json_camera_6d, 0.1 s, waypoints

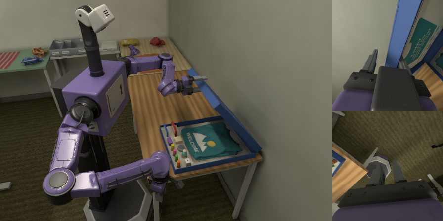R -23 363 945, 0 81 59, -31 56 -76, 30. L 203 -146 1193, 97 -14 19, 0 80 60, 56. Base. Camera 1056, 0 -80 -59
{"right": {"position": [-0.023, 0.363, 0.945], "rotation": [0.949, 0.184, -0.254, -0.314, 0.564, -0.764], "gripper": 0.030}, "left": {"position": [0.203, -0.146, 1.193], "rotation": [0.233, 0.582, -0.779, -0.001, 0.801, 0.599], "gripper": 0.056}, "base": [0.000, 0.000, 0.000]}

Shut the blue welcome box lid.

{"right": {"position": [-0.024, 0.363, 0.945], "rotation": [0.952, 0.176, -0.250, -0.306, 0.564, -0.767], "gripper": 0.030}, "left": {"position": [0.185, -0.129, 1.198], "rotation": [0.237, 0.579, -0.781, 0.065, 0.792, 0.607], "gripper": 0.055}, "base": [0.000, 0.000, 0.000]}
